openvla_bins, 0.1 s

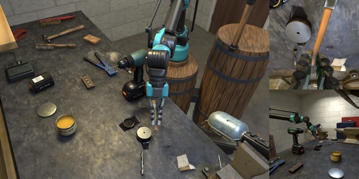R 89 128 911, 0 96 30, 100 1 -1, 9. Camera 829, 1 -72 -69

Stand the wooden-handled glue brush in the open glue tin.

109 125 122 124 128 128 0
